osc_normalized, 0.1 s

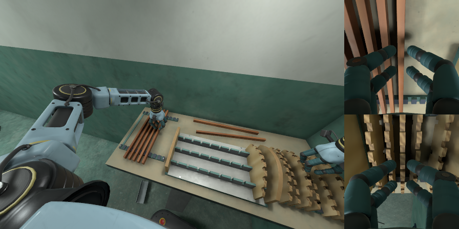R 515 -392 154, -1 1 -100, 13 -99 -1, 15, tips 19 -15 131, 19 15 131, -19 15 131, -19 -15 131. L 517 301 59, 0 -1 -100, 13 -99 1, 15, tips 19 15 131, 19 -16 131, -19 -16 131, -19 16 131. Base. Camera 129 33 618, 65 29 -70, 41 -91 0

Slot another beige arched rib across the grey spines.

[0.002, -0.002, 0.000, 0.000, 0.000, 0.000, 0.74, 0.000, 0.000, 0.000, 0.000, 0.000, 0.000, 0.000, 0.000, 0.000, 0.000, 0.000, 0.000, 0.000, 0.000, 0.000, 0.000, 0.000, 0.000, 0.73, 0.000, 0.000, 0.000, 0.000, 0.000, 0.000, 0.000, 0.000, 0.000, 0.000, 0.000, 0.000, 0.000, 0.000, 0.000]
